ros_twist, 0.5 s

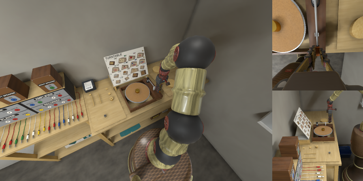R 474 -266 152, -1 0 -100, 4 -100 -1, 15. Base. Camera 44 158 900, 54 -24 -80, -41 -91 0

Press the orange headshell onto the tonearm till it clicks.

twist: {linear: {x: 0.001, y: 0.000, z: -0.009}, angular: {x: 0.00, y: 0.00, z: 0.00}}
gripper: {position: 0.000}
cmd_vel: {linear: {x: 0.000, y: 0.000}, angular: {z: 0.000}}
